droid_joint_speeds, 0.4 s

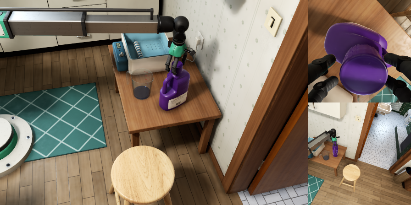R joints 12 292 292 0 -90 124, 1092 -216 262, 0 0 -100, -72 -69 0, 69, tips 19 -42 146, 18 43 146, -18 42 146, -18 -42 146. Torso joints 598. Camera 668 -1299 1274, 19 64 -74, 97 -24 4

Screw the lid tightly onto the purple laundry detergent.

[0.00, 0.000, 0.000, 0.00, 0.00, 0.00, 0.46, 0.000, 0.000, 0.000, 0.000, 0.000, 0.000, 0.000, 0.000, 0.000, 0.000, 0.000, 0.000, 0.040]
